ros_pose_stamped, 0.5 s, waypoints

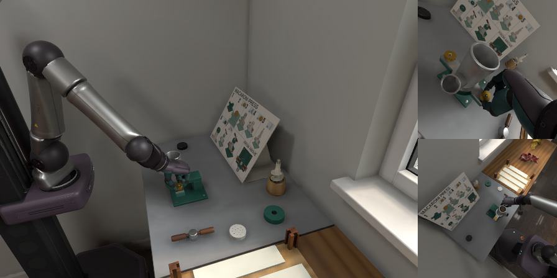R 472 -153 99, 0 0 -100, 95 30 0, 10, tips 10 29 124, 17 64 125, 7 44 66, -10 40 59, -21 39 53. Base. Camera 403 -882 700, 22 84 -50, 96 -28 -5
pose: {position: {x: 0.4721, y: -0.1528, z: 0.0988}, orientation: {x: 0.590, y: 0.807, z: 0.000, w: 0.002}}
gripper: {position: 0.0095}
thumb: {thumb_x: 0.0097, thumb_y: 0.0293, thumb_z: 0.1235}
index: {index_x: 0.0173, index_y: 0.0639, index_z: 0.1251}
middle: {middle_x: 0.0067, middle_y: 0.0436, middle_z: 0.0663}
ring: {ring_x: -0.0100, ring_y: 0.0397, ring_z: 0.0586}
little: {little_x: -0.0210, little_y: 0.0392, little_z: 0.0533}
base: {forward: 0.0000, left: 0.0000, turn_left: 0.000}

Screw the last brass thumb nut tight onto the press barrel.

pose: {position: {x: 0.4723, y: -0.1539, z: 0.0991}, orientation: {x: 0.692, y: 0.721, z: 0.000, w: 0.001}}
gripper: {position: 0.0000}
thumb: {thumb_x: 0.0218, thumb_y: 0.0594, thumb_z: 0.1114}
index: {index_x: 0.0204, index_y: 0.0365, index_z: 0.1129}
middle: {middle_x: 0.0067, middle_y: 0.0441, middle_z: 0.0636}
ring: {ring_x: -0.0099, ring_y: 0.0411, ring_z: 0.0567}
little: {little_x: -0.0206, little_y: 0.0401, little_z: 0.0522}
base: {forward: 0.0000, left: -0.0001, turn_left: 0.000}
